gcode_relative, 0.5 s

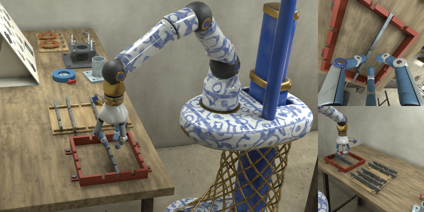R 560 160 919, -1 -5 -100, -98 18 1, 28, tips 0 -23 146, 19 11 146, -19 11 146. Base. Camera 1055 1457 1780, -40 -79 -46, -90 42 5

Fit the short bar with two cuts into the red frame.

G91 G1 X19.5 Y-59.8 Z14.4 A0.6 B-0.4 C-33.6 S29.2
